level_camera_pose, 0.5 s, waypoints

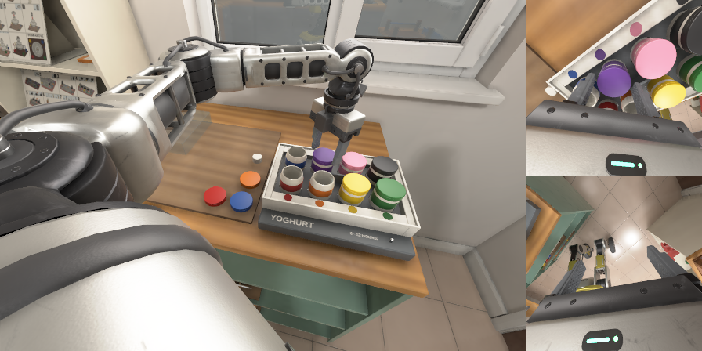R 395 160 -100, 0 100 0, 70 0 -72, 110. L 159 331 412, 0 100 0, 51 0 -86, 66. Base. Head 46 45. Camera 445, 0 71 70, 100 0 0
R599540225500600500570500428110 L540583353500600500551500414066 B500500500 E500500

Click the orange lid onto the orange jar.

L523575353500600500551500414070
